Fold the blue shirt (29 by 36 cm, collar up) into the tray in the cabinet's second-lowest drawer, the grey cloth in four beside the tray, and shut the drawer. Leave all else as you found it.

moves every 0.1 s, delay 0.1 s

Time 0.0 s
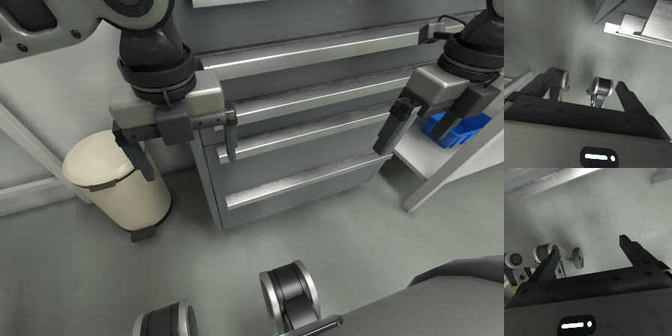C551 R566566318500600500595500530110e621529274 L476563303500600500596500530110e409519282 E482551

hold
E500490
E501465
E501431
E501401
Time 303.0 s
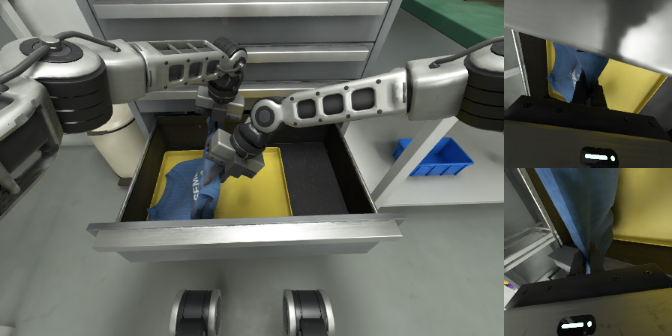C550 R475602323439578488579562502008e570531306 L474602364474597499597526502009e446533308 E500550

hold
hold
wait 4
L499500500
R499500500e497499501 L498500499 B500500499
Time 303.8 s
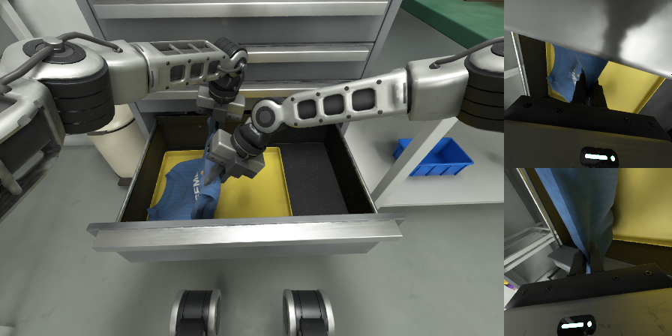C550 R475602323439578488579561502008e570531306 L474602365474597499597526502009e446533308 E500550

R498500500e496497501 L498500499500499500500 B500500496
R498500500500499500500 L498500500 B500500494
R498500499 L497500499 B500500492
R496501498499499500500 L494500499500499501500 B500500490
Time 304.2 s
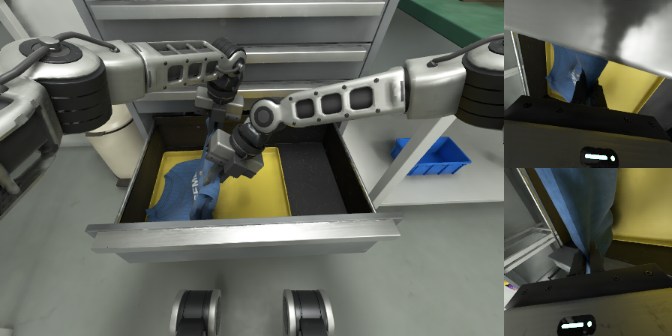C550 R474602324439579488579561503008e569530306 L473602365474597499597526503009e445533308 E500550

R495500498500499501500 L492499499 B500500488
R493500498500498501500 L490500498500498500500 B500500486
R492499498500498500500 L489500498500498500500 B500500484
R491499498500498500500 L487499497499498500500 B500500483
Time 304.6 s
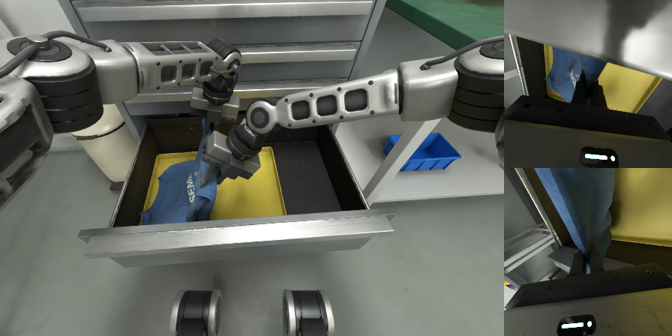C550 R472602323439578486578562504008e567531306 L470602364474597499596526505009e442532308 E500550

R490500497500497500500 L486500496499497500500 B500500482
R488500496500497500500 L483500496500496500500 B500500480
R487500496500497500500 L483500496500497500500 B500500479
R487500496499496500500 L482499495500497501500 B500500478
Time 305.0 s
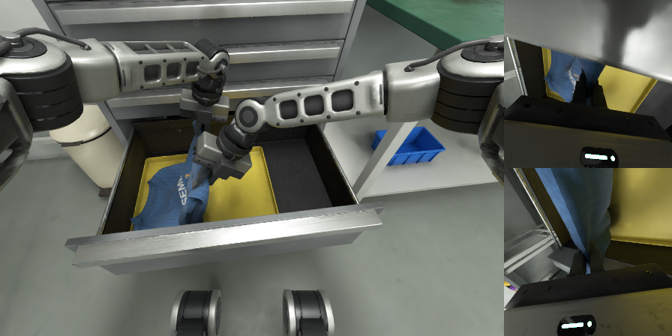C550 R468602321440578484578561508008e563532307 L463602362474597497596526510009e436531308 E500550

R486500495499496500500 L480500494500496501500 B500500477
R486500495500496501500 L479500494500496500500 B500500477
R485500494500496501500 L479500493500496500500 B500500477
R485500494500496500500 L479499493500496500500 B500500476
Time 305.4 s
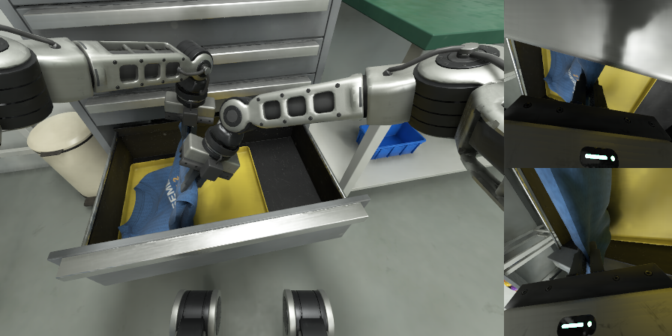C550 R462602319441578480578562513008e557535307 L455602360474597496595526515009e427530307 E500550

R484499493500496500500 L478499492500496500500 B500500476
R485500493500496500500 L478500492499495500500 B500500477
R485500493500496500500e484500499 L478500491499495500500 B500500477
R485500493500496500500 L479500491500496501500 B500500477
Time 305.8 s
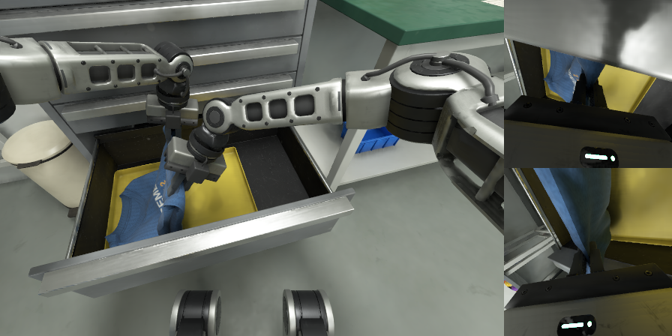C550 R455602317443578476577561518008e551536307 L445602357475597494594526522009e418529304 E500550

R485500493500495500500 L479500491500496501500 B500500478
R486500492499496500500 L480500491500496500500 B500500480
R486499492499496500500 L480500490500496500500e484495492 B500500481
R487499493500496501500 L481500490500496500500 B500500482
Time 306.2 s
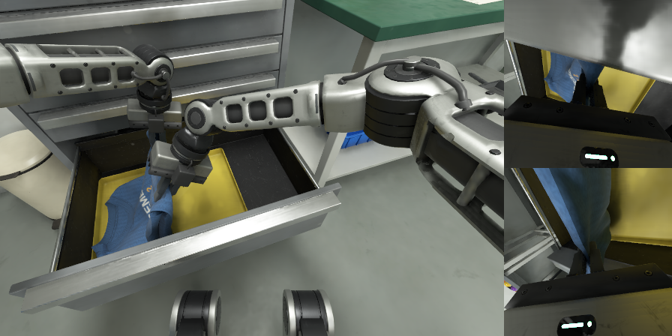C550 R448602313445578472576561523008e544537306 L436602353475597492592526528009e410528301 E500550

R488500493500496501500 L483499491499496500500 B500500483
R489500493500497500500 L484499492499496500500 B500500485
R490500493500497500500 L486500492500497501500 B500500487
R491500494500497500500 L487500492500498501500 B500500489
